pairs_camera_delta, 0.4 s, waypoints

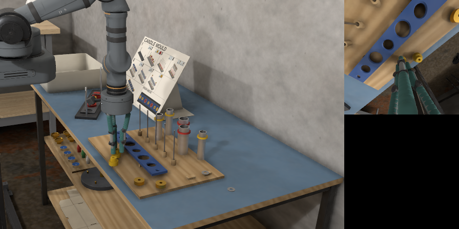R -186 114 1467, -5 93 36, 47 34 -82, 18. Base. Camera 693, 5 -93 -37

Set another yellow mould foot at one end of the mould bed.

position x=-15 y=-46 z=+24 rotation rx=+0.2 ry=+0.2 rz=+0.1 grip=-8 | base forward=+0 left=+0 turn_left=+0.0
